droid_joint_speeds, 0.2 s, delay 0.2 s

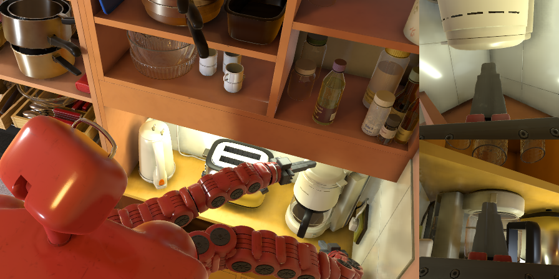R joints 27 30 29 -7 54 -25 -117, 534 -623 61, 77 14 -62, -18 98 0, 0. L joints -39 27 -9 5 -1 -7 0, 631 -526 350, 54 -82 -15, 83 55 -3, 0. Torso joints 741. Camera -273 -311 1305, 70 9 -71, 16 -99 4

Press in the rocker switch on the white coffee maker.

[0.10, -0.06, -0.14, 0.01, 0.20, 0.03, 0.01, 1.00, -0.04, -0.01, 0.02, -0.04, -0.02, 0.06, 0.02, 1.00, 0.000]
